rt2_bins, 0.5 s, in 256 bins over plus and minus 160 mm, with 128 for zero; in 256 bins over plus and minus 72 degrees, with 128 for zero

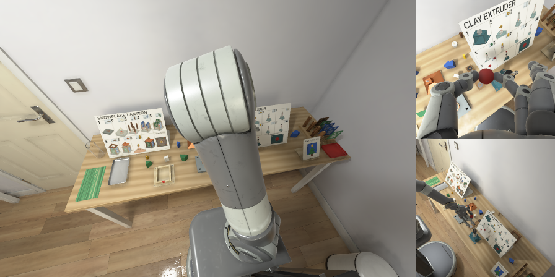R 546 -154 1075, 51 -39 -77, -61 -80 0, 29, tips 0 -26 176, 30 97 176, 0 26 178, -30 95 176. Camera 15 140 1697, 62 -14 -77, -22 -98 0

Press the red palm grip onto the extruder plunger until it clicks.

0 83 77 117 128 128 118 231 128 128 128 128 128 128 128 128 128 128 128 128
